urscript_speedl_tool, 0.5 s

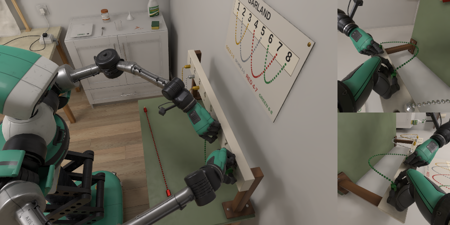R 186 622 323, 79 61 8, -18 11 98, 6, tips 21 32 106, 18 60 108, 6 45 63, -11 44 55, -22 42 51. L 158 622 479, 77 62 17, -12 -12 99, 4, tips 19 -33 106, 20 -60 108, 6 -45 62, -10 -43 56, -22 -42 51. Base. Camera 869, -2 73 68, 100 2 0

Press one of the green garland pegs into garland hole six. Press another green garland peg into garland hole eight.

speedl(in_tool([0.042, 0.004, -0.050, 0.02, 0.00, 0.00]), a=5) # right
rq_move(230) # right
set_thumb([-0.004, -0.002, 0.000]) # right
set_index([-0.002, 0.005, 0.000]) # right
set_middle([0.000, -0.002, 0.010]) # right
set_ring([0.002, -0.006, 0.007]) # right
set_little([-0.001, -0.002, 0.001]) # right
speedl(in_tool([0.000, 0.000, 0.000, 0.00, 0.00, 0.00]), a=5) # left
rq_move(255) # left
set_thumb([0.000, 0.000, 0.000]) # left
set_index([0.000, 0.000, 0.000]) # left
set_middle([0.000, 0.000, 0.000]) # left
set_ring([0.000, 0.000, 0.000]) # left
set_little([0.000, 0.000, 0.000]) # left
set_base([0.001, 0.000, 0.001])
